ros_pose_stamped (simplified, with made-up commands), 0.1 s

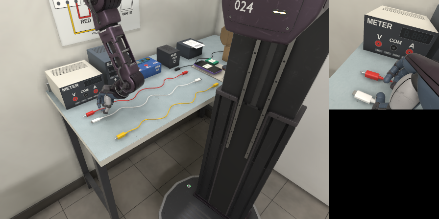R 205 -461 814, 47 -12 -87, -25 -97 0, 10, tips 14 23 91, 14 56 92, 5 36 63, -8 33 55, -18 32 50. Base. Camera 528 128 1322, -60 -50 -62, -65 76 2
pose: {position: {x: 0.2047, y: -0.4610, z: 0.8137}, orientation: {x: 0.960, y: -0.121, z: 0.251, w: 0.031}}
gripper: {position: 0.0103}
thumb: {thumb_x: 0.0143, thumb_y: 0.0231, thumb_z: 0.0906}
index: {index_x: 0.0144, index_y: 0.0556, index_z: 0.0918}
middle: {middle_x: 0.0049, middle_y: 0.0364, middle_z: 0.0626}
ring: {ring_x: -0.0084, ring_y: 0.0333, ring_z: 0.0552}
little: {little_x: -0.0182, little_y: 0.0324, little_z: 0.0499}
base: {forward: 0.0000, left: 0.0000, turn_left: 0.000}

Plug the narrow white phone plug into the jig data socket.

pose: {position: {x: 0.2215, y: -0.4589, z: 0.7867}, orientation: {x: 0.961, y: -0.109, z: 0.251, w: 0.028}}
gripper: {position: 0.0146}
thumb: {thumb_x: 0.0143, thumb_y: 0.0207, thumb_z: 0.0906}
index: {index_x: 0.0144, index_y: 0.0581, index_z: 0.0918}
middle: {middle_x: 0.0049, middle_y: 0.0364, middle_z: 0.0627}
ring: {ring_x: -0.0084, ring_y: 0.0331, ring_z: 0.0545}
little: {little_x: -0.0179, little_y: 0.0321, little_z: 0.0499}
base: {forward: 0.0000, left: 0.0001, turn_left: 0.000}
